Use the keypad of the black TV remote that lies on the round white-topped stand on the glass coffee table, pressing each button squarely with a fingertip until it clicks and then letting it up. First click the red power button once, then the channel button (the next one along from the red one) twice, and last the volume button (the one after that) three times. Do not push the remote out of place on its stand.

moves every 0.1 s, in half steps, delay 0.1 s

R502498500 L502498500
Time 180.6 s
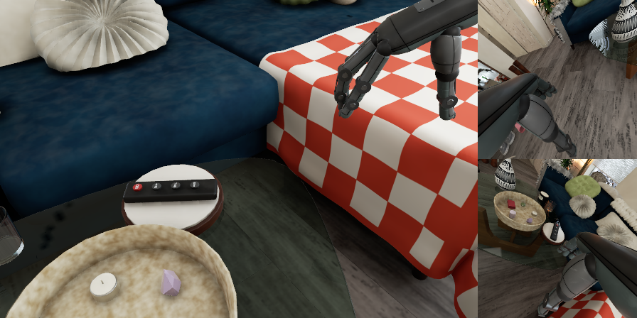C539 R552565359500600500401500515114t518487647i525624648m505625649r485625645l467623622e647473390 L472565128500600500599500485114t518513647i525376648m505375649r485375645l467377622e562547079

Rt508504502i500504499m500501500
Rt544531501i502518492m500511498r500505499l500501500
Rt569567484i504534480m500527495r498514495l497505497
Rt560597460i506540471m500541486r496535482l492511492
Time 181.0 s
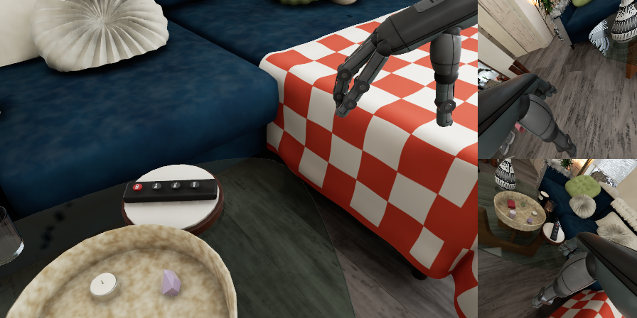C539 R552566359500600500401500515112t545503649i526634644m505631648r485628644l467623622e647473390 L472565128500600500599500485114t518513647i525376648m505375649r485375645l467377622e562547079

Rt513603444i505529476m501543476r495535480l488519484
Rt479575455i503515485m501524484r496529479l489519482
Rt477536478i501506494m500512489r498511491l493511489
Rt488510494i498497502m500504496l497506494
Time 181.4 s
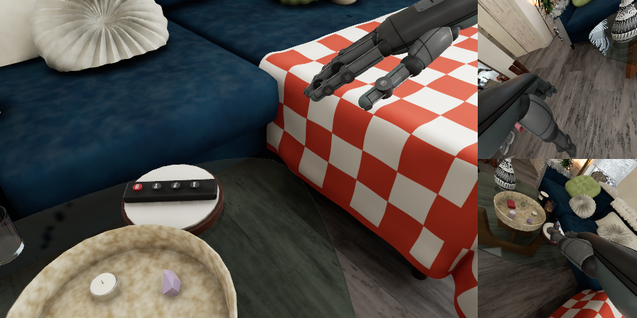C539 R552566359500600500401500515038t576616593i531668619m505677627r480667621l455641608e647473390 L472565128500600500599500485114t518513647i525376648m505375649r485375645l467377622e562547079

Rt498491507i491470524m499474517r500488510l499501499
Rt492474514i489431535m499417521r503437523l503473515
Rt479458514i492402525m501382483r507391495l513424512
Rt464448501i497419507m503406448r508398449l519408475
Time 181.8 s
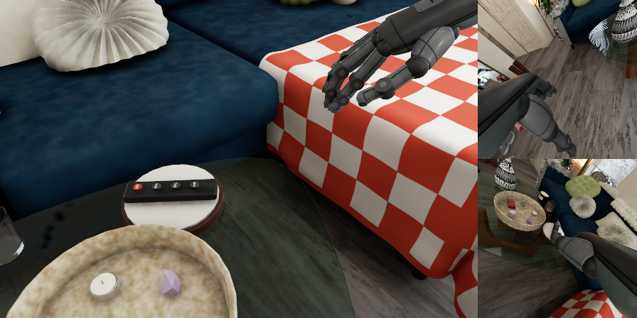C539 R552566359500600500401500515000t565604602i521622649m504621649r481629642l455627618e647473390 L472565128500600500599500485114t518513647i525376648m505375649r485375645l467377622e562547079

Rt467459492r505444440l515435452
Rt479474492i501487497r502487464l509478455
Rt491490497i501496499m500499495l503499481
Rt495497496m500500494r500500495l501501493
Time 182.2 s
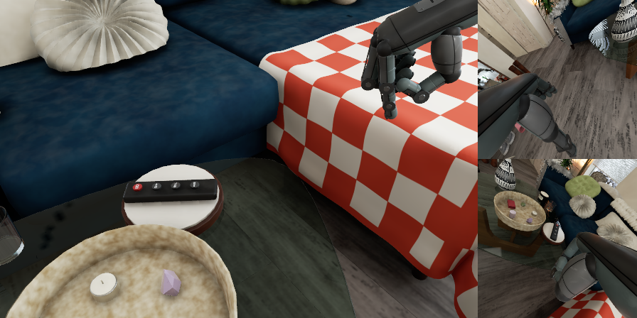C539 R552566359500600500401500515000t529556598i520561649m507552594r488547583l473545575e647473390 L472565128500600500599500485114t518513647i525376648m505375649r485375645l467377622e562547079

R488498502500500502500t497497498i500498499
R468500505501502504500i500498499
R446504506501502506500
R428508506499504508500i500498500
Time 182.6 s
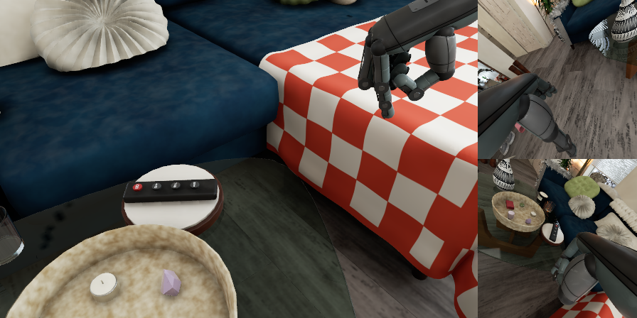C539 R548566360499600500401499516000t526553596i521557648m507552589r488548579l474546571e649485390 L472565128500600500599500485114t518513647i525376648m505375649r485375645l467377622e562547079

R416510504499502508500i500500501
R404512504499504508500
R388514506499504510500
R376516506500504512500
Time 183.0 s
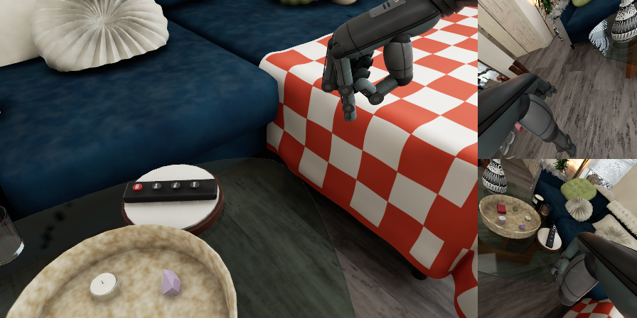C539 R535567361495600500402495518000t526552596i521557648m507552588r488548579l474546571e646507388 L472565128500600500599500485114t518513647i525376648m505375649r485375645l467377622e562547079

R368520507500504514500
R364520507500506514500
R362522508500506514500
R360524510502506514500
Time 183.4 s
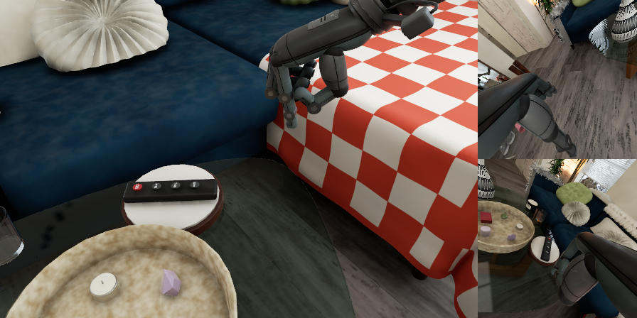C539 R514571362489599499403489520000t526552596i521556648m507552588r488548579l474546571e630535379 L472565128500600500599500485114t518513647i525376648m505375649r485375645l467377622e562547079

R360526510502506516500
R362528510502506516500
R362530512502508516500
R364534511502508516500
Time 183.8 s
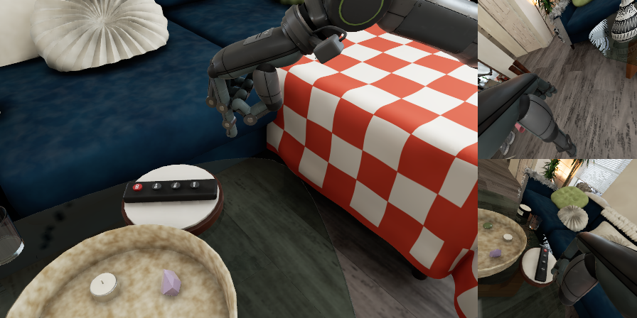C539 R488576364481598499405481523000t526552596i521556648m507552588r488548579l474546571e605553364 L472565128500600500599500485114t518513647i525376648m505375649r485375645l467377622e562547079

R365538513502508516500
R367544513502506516500
R370552513502506516500
R380560511502508514500
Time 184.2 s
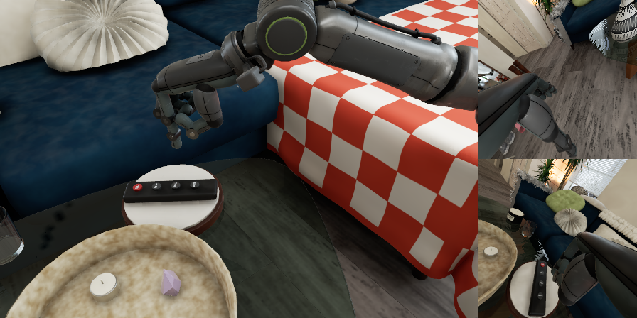C539 R469582365475597500406476526000t526552596i521556648m507552588r488548579l474546571e591558356 L472565128500600500599500485114t518513647i525376648m505375649r485375645l467377622e562547079

R396568511502508514500
R421568509502506512500
R449564509502506512500
R473550508
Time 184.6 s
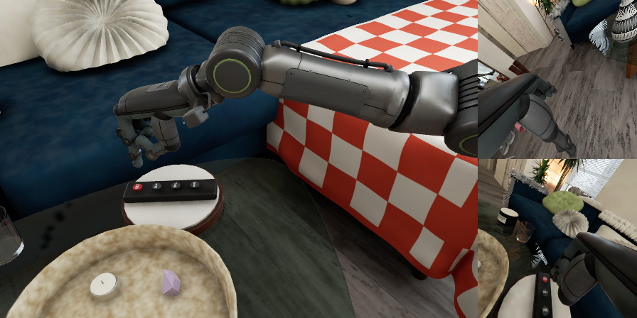C539 R452592366469595500409470528000t526552596i521556648m507552588r488548579l474546571e577559346 L472565128500600500599500485114t518513647i525376648m505375649r485375645l467377622e562547079

R489532508
hold
hold
hold
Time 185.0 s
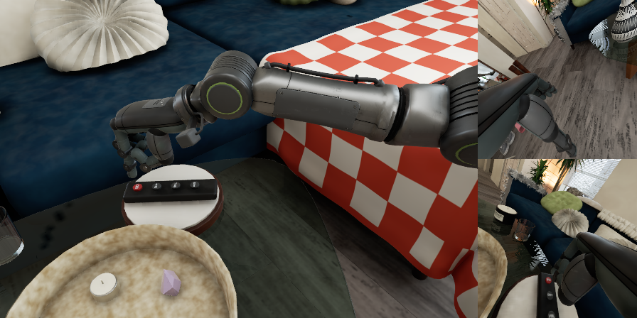C539 R449598367466594501410467530000t526552596i521556648m507552588r488548579l474546571e574560343 L472565128500600500599500485114t518513647i525376648m505375649r485375645l467377622e562547079

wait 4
R502496502
R502494502
hold
hold
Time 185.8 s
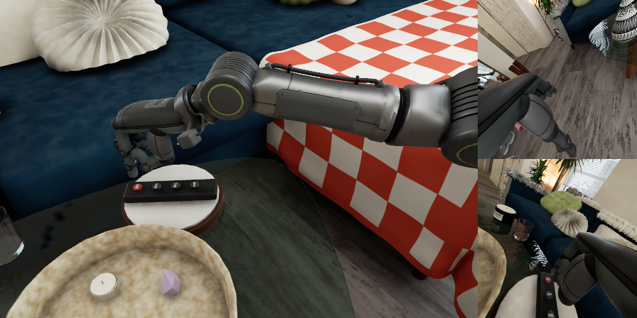C539 R449597367466594501410467530000t526552596i521556648m507552588r488548579l474546571e574560343 L472565128500600500599500485114t518513647i525376648m505375649r485375645l467377622e562547079

R502498500
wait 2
R502500500
R502504500
R504508499
R504512497
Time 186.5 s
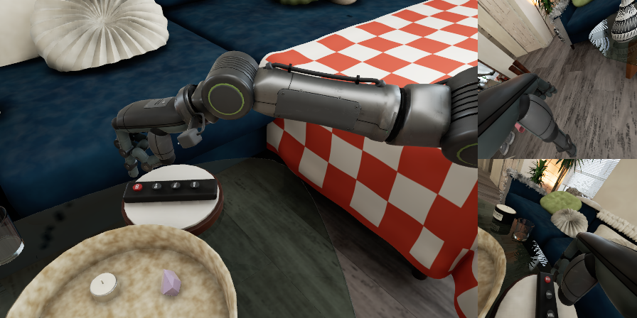C539 R449598367466594501410467530000t526552596i521556648m507552588r488548579l474546571e575560343 L472565128500600500599500485114t518513647i525376648m505375649r485375645l467377622e562547079

R504514497
R504514499
R502514500
R502514500
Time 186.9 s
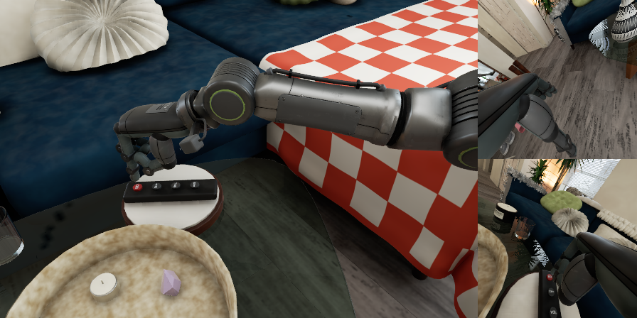C539 R450600367466594501410467530000t526552596i521556648m507552588r488548579l474546571e575561342 L472565128500600500599500485114t518513647i525376648m505375649r485375645l467377622e562547079

R502512500
R502510500
R502510500
R500510500
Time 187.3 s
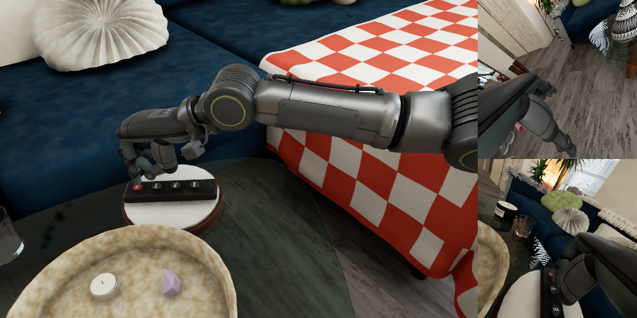C539 R450602367466594501410467530000t526552596i521556648m507552588r488548579l474546571e575561342 L472565128500600500599500485114t518513647i525376648m505375649r485375645l467377622e562547079

R500510500
R500508500
R502508500
R502508500
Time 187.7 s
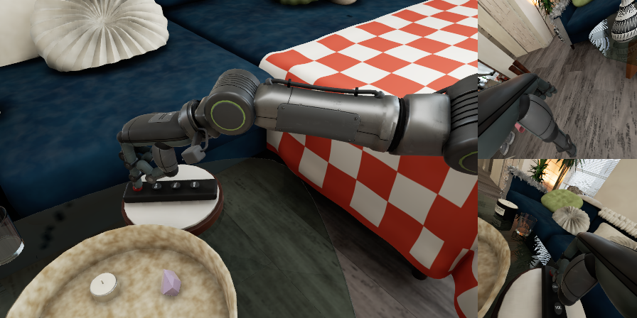C539 R450604367466594501410467530000t526552596i521556648m507552588r488548579l474546571e575562341 L472565128500600500599500485114t518513647i525376648m505375649r485375645l467377622e562547079

R502510500
R502512500
R502512500
R502498500
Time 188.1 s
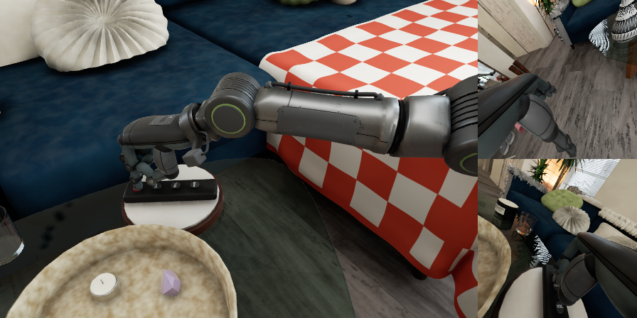C539 R450605367466594501410467530000t526552596i521556648m507552588r488548579l474546571e575562341 L472565128500600500599500485114t518513647i525376648m505375649r485375645l467377622e562547079

hold
hold
Ri499501500
hold
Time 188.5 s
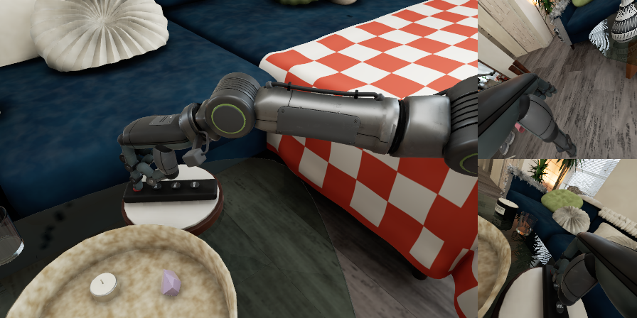C539 R450605367466594501410467530000t526552596i521556648m507552588r488548579l474546571e575562341 L472565128500600500599500485114t518513647i525376648m505375649r485375645l467377622e562547079

hold
R502486500i499503501
R502474500i499504501
R508468501
R516470500i500501500
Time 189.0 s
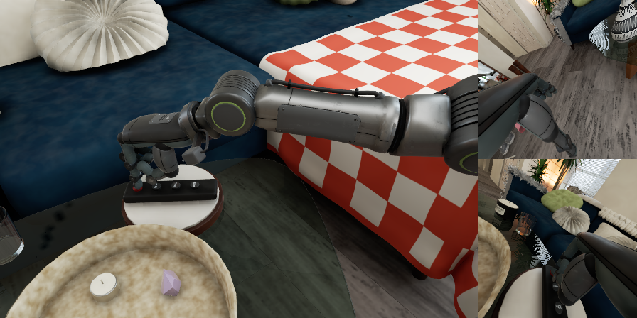C539 R450604367466594501410467530000t526552596i520557648m507552588r488548579l474546571e575562341 L472565128500600500599500485114t518513647i525376648m505375649r485375645l467377622e562547079

R535480501
R547490501
R547500501i500502501
R536506501
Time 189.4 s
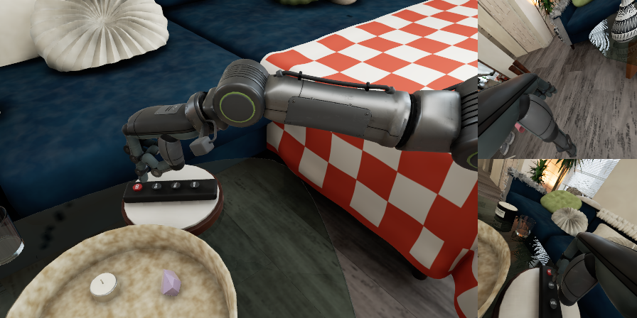C539 R454600367466594502410467530000t526552596i521555647m507552588r488548579l474546571e579562343 L472565128500600500599500485114t518513647i525376648m505375649r485375645l467377622e562547079

R522508499
hold
hold
hold
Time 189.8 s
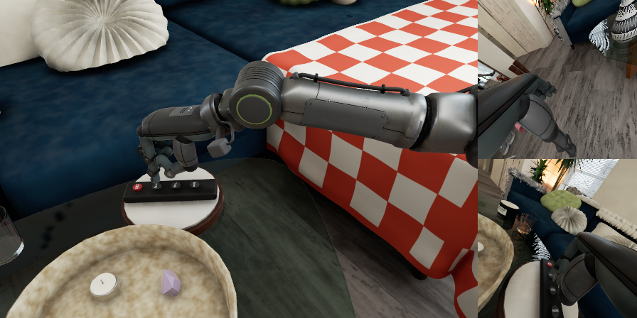C539 R459601367466594501410467530000t526552596i521556648m507552588r488548579l474546571e584564344 L472565128500600500599500485114t518513647i525376648m505375649r485375645l467377622e562547079

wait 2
R496506503
R495514505500500502500
R495522505
R498526502
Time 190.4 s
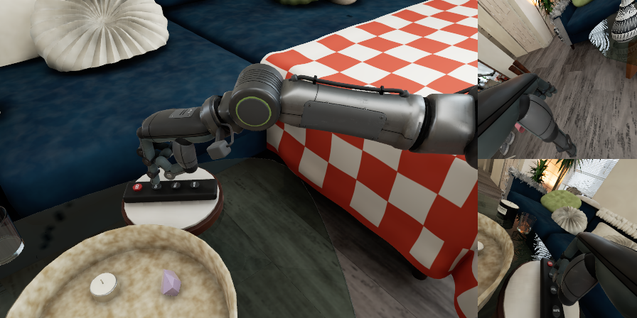C539 R458603368466594501410467530000t526552596i521556648m507552588r488548579l474546571e584564344 L472565128500600500599500485114t518513647i525376648m505375649r485375645l467377622e562547079

R500520500
R502510500
R502490500i499501500
R502476502
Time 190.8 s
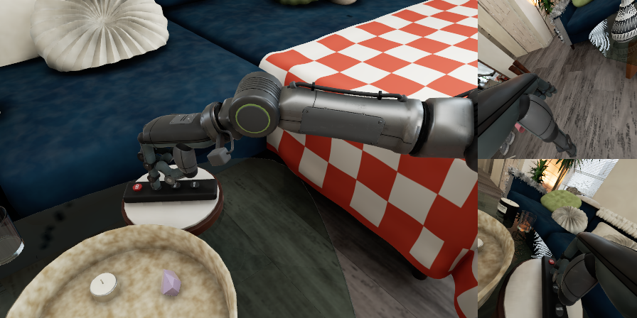C539 R458605368465594501411466530000t526552596i521556648m507552588r488548579l474546571e583564343 L472565128500600500599500485114t518513647i525376648m505375649r485375645l467377622e562547079

R502478502
R502494502i499503501
R500512500i500502501
R500522500
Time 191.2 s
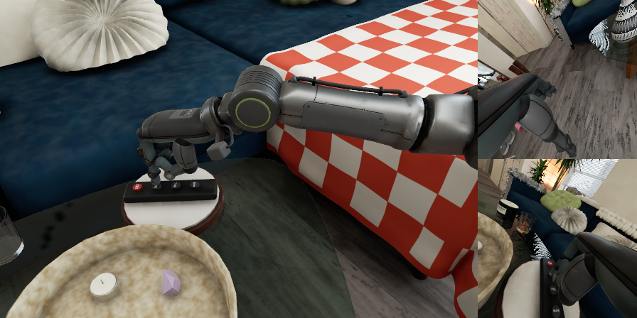C539 R458603368465594502411466530000t526552596i521556648m507552588r488548579l474546571e583564344 L472565128500600500599500485114t518513647i525376648m505375649r485375645l467377622e562547079

R500518498
R502508500
R502490500
R504474499
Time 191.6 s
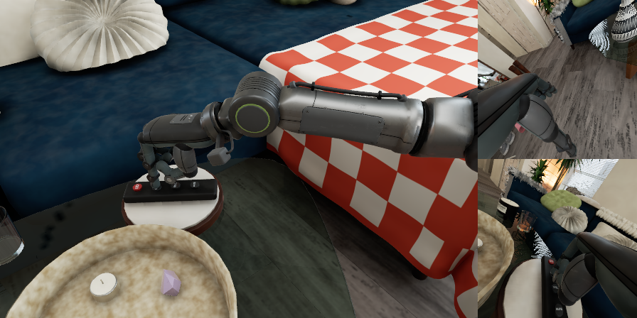C539 R458605368465594502411466530000t526552596i521557648m507552588r488548579l474546571e583564343 L472565128500600500599500485114t518513647i525376648m505375649r485375645l467377622e562547079

R508466501i499500500
R518466499
R533478501
R547490501
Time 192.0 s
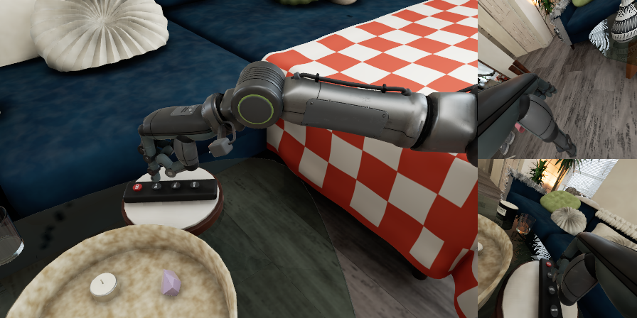C539 R459601368465594502411466530000t526552596i520557648m507552588r488548579l474546571e584564345 L472565128500600500599500485114t518513647i525376648m505375649r485375645l467377622e562547079

R547500501
R536506501
R522506499
hold
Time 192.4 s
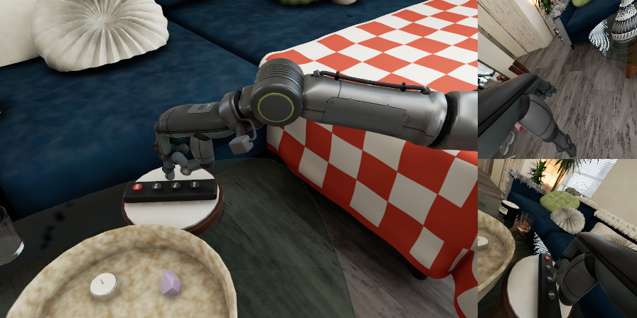C539 R466601368465594502411466530000t526552596i520557648m507552588r488548579l474546571e592566347 L472565128500600500599500485114t518513647i525376648m505375649r485375645l467377622e562547079

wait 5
R502500500
hold
hold
R502508498
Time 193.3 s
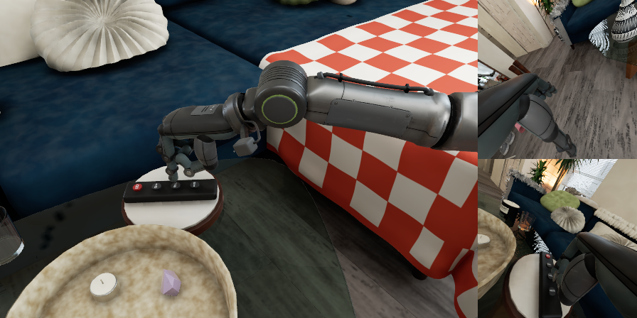C539 R467602368465594501411466530000t526552596i520557648m507552588r488548579l474546571e593566347 L472565128500600500599500485114t518513647i525376648m505375649r485375645l467377622e562547079

R502516498500498498500
R502524498
R502526500
R502520500
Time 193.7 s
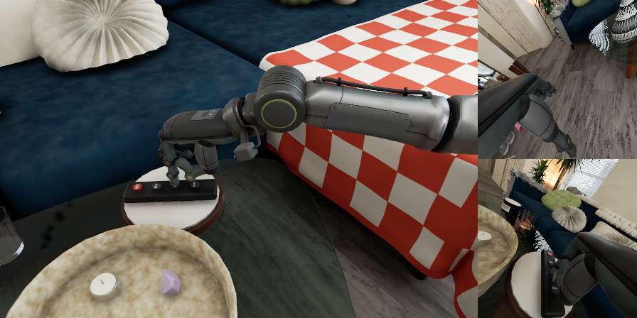C539 R467605368466594501410467529000t526552596i520557648m507552588r488548579l474546571e592566346 L472565128500600500599500485114t518513647i525376648m505375649r485375645l467377622e562547079

R502510500
R502492500
R502478500
R500482500i500499500
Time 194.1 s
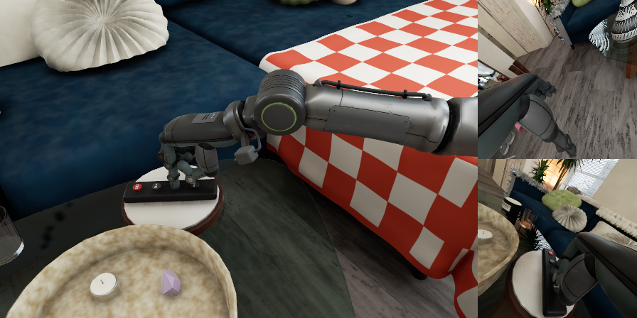C539 R467605368466594501410467529000t526552596i520557648m507552588r488548579l474546571e592566345 L472565128500600500599500485114t518513647i525376648m505375649r485375645l467377622e562547079

R500494500
R500512500
R502522500
R502518500
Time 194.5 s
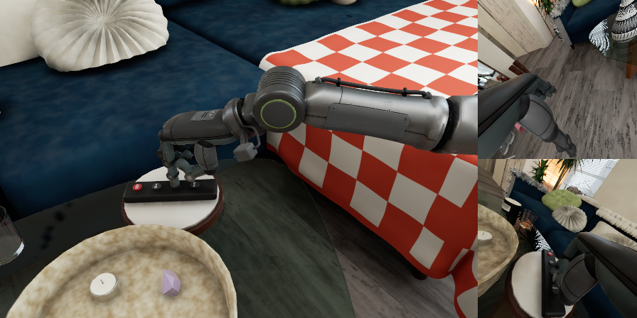C539 R467605368466594501410467529000t526552596i521556648m507552588r488548579l474546571e592566346 L472565128500600500599500485114t518513647i525376648m505375649r485375645l467377622e562547079

R502508500
R502492500
R502478502
R502482502
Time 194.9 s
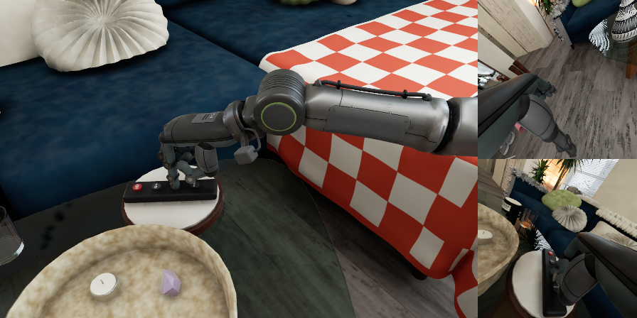C539 R467605367466594501410467529000t526552596i520557648m507552588r488548579l474546571e592566345 L472565128500600500599500485114t518513647i525376648m505375649r485375645l467377622e562547079

R502494500
R500512500
R500522500
R500518500
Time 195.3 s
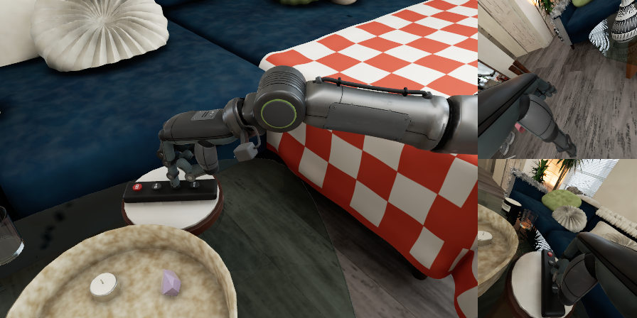C539 R467604368466594501410467529000t526552596i521557648m507552588r488548579l474546571e592566346 L472565128500600500599500485114t518513647i525376648m505375649r485375645l467377622e562547079

R502508500
R502492500
R502478500
R502474500
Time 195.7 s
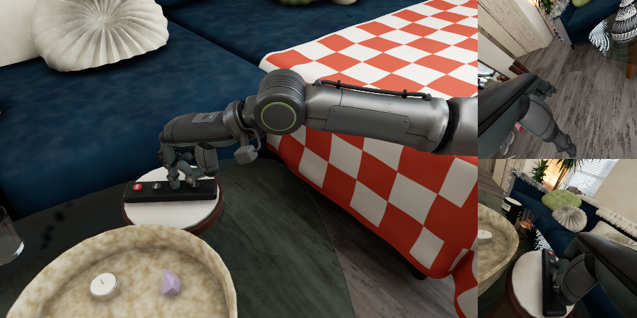C539 R467604368466594501410467529000t526552596i521557648m507552588r488548579l474546571e592566346 L472565128500600500599500485114t518513647i525376648m505375649r485375645l467377622e562547079

hold
hold
hold
hold
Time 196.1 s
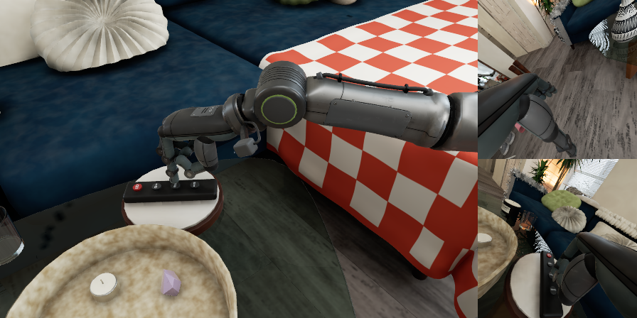C539 R467602368466594501410467529000t526552596i521557648m507552588r488548579l474546571e592566346 L472565128500600500599500485114t518513647i525376648m505375649r485375645l467377622e562547079

R502476500500502502500
R504450499
R510414497
R519388491
R530372486
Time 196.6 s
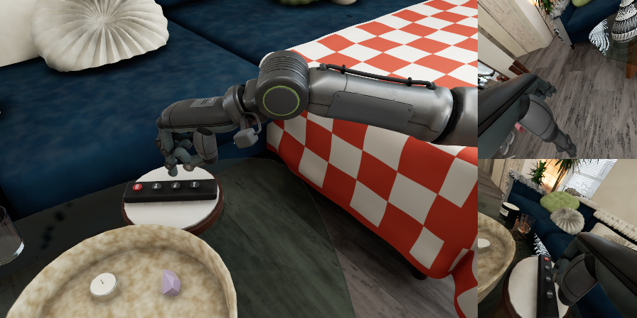C539 R467594367465594502411466530000t526552596i521557648m507552588r488548579l474546571e594563350 L472565128500600500599500485114t518513647i525376648m505375649r485375645l467377622e562547079

R542370480
R551382475
R555396472498500498500
R551418475
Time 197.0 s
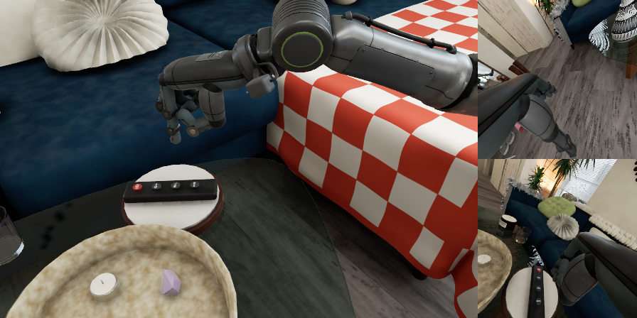C539 R474574364465594502411466530000t526552596i521557648m507552588r488548579l474546571e598558358 L472565128500600500599500485114t518513647i525376648m505375649r485375645l467377622e562547079

R541438478
R528464486
R515482492
hold
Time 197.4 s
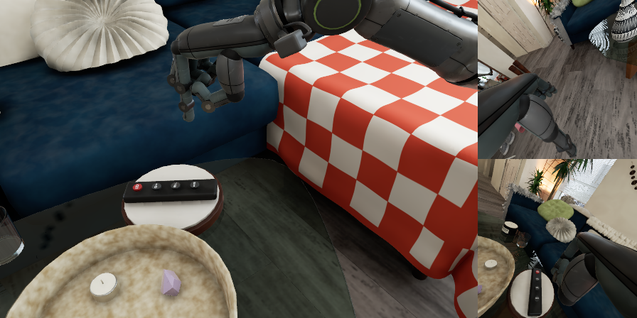C539 R479565361465594501411467530000t526552596i521557648m507552588r488548579l474546571e601555362 L472565128500600500599500485114t518513647i525376648m505375649r485375645l467377622e562547079

hold
hold
hold
hold
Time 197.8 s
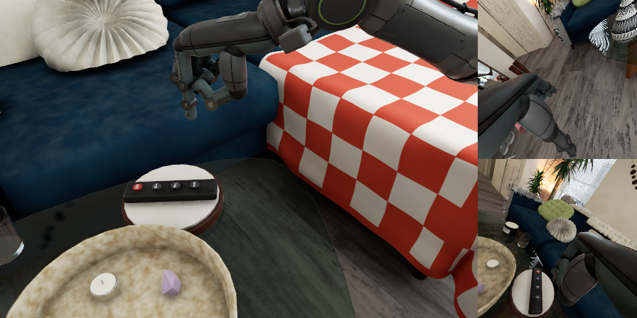C539 R480565361466594501411467530000t526552596i521557648m507552588r488548579l474546571e601554362 L472565128500600500599500485114t518513647i525376648m505375649r485375645l467377622e562547079

hold
hold
hold
hold
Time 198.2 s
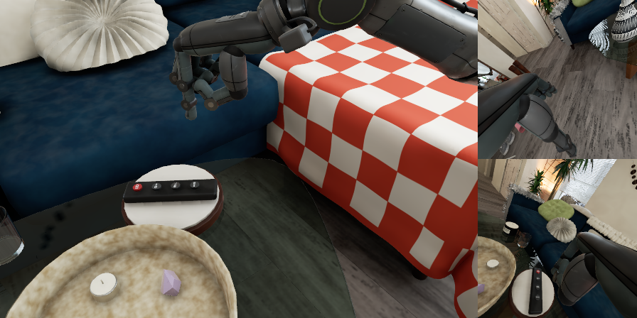C539 R480565361466594501410467530000t526552596i521557648m507552588r488548579l474546571e601554362 L472565128500600500599500485114t518513647i525376648m505375649r485375645l467377622e562547079

hold
hold
hold
hold
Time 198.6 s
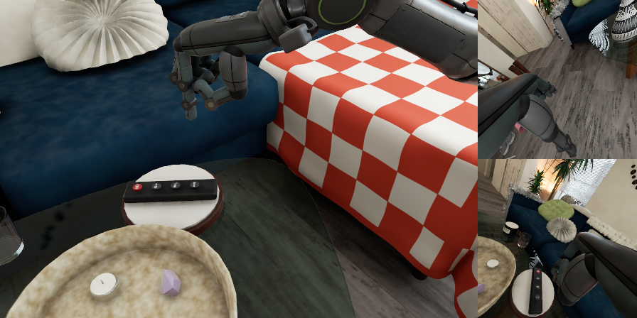C539 R480565361466594501410467530000t526552596i521557648m507552588r488548579l474546571e601554362 L472565128500600500599500485114t518513647i525376648m505375649r485375645l467377622e562547079

done
